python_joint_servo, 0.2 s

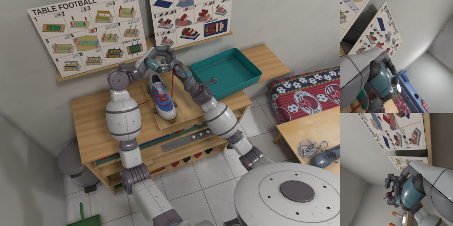R joints 69 11 -21 97 148 -26 17, 794 11 1167, -25 57 78, 96 24 13, 0, tips 24 50 133, 29 65 135, 9 56 79. L joints 87 13 -9 89 99 -74 41, 787 4 1201, -48 -88 -6, -86 48 -16, 1, tips 24 -43 133, 27 -74 135, 8 -55 92. Torso joints 315. Base. Camera 176 271 1826, 51 -20 -84, -37 -93 0
right.servo_j([1.196, 0.188, -0.373, 1.689, 2.589, -0.448, 0.300])
right.gripper.move(0.000)
right.move_thumb(0.024, 0.050, 0.133)
right.move_index(0.029, 0.065, 0.135)
right.move_middle(0.009, 0.056, 0.079)
left.servo_j([1.520, 0.224, -0.162, 1.551, 1.731, -1.289, 0.708])
left.gripper.move(0.001)
left.move_thumb(0.024, -0.043, 0.133)
left.move_index(0.027, -0.074, 0.135)
left.move_middle(0.008, -0.055, 0.092)
torso.move(0.315)
base.move(0.000, 0.000, 0.000)

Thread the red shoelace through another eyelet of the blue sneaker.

right.move_thumb(0.025, 0.059, 0.128)
right.move_index(0.030, 0.056, 0.130)
left.gripper.move(0.002)
left.move_thumb(0.024, -0.042, 0.134)
left.move_index(0.027, -0.073, 0.135)
left.move_middle(0.008, -0.054, 0.093)
